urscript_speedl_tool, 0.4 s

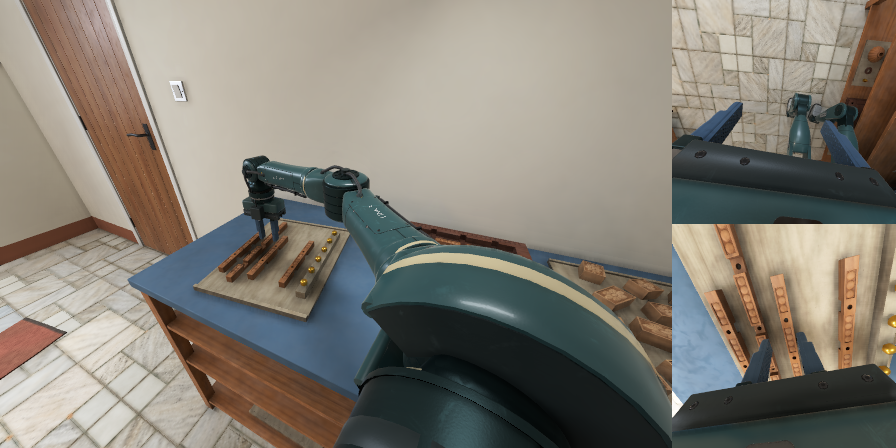R -207 389 607, 0 100 -1, 96 0 -29, 36. L -379 320 -179, -1 100 0, 54 1 84, 110. Base. Head -57 30. Camera 469, 0 50 87, 100 0 0

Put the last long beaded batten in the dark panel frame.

speedl(in_tool([0.000, 0.000, 0.000, 0.00, 0.00, 0.00]), a=5) # right
rq_move(173) # right
speedl(in_tool([0.000, 0.000, 0.000, 0.00, 0.00, 0.00]), a=5) # left
rq_move(0) # left
set_base([0.049, 0.013, -0.017])
set_head([0.00, 0.00])
